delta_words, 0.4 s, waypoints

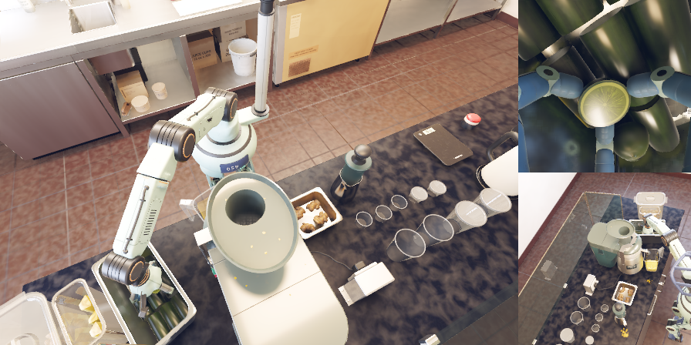R -348 923 175, 0 100 0, -95 0 30, 41, tips 0 -29 133, 26 14 133, -23 14 133. Camera 967, -1 83 56, 100 1 0

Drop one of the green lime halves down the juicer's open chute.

R up 4 close 18t500505498i494497498m504497498
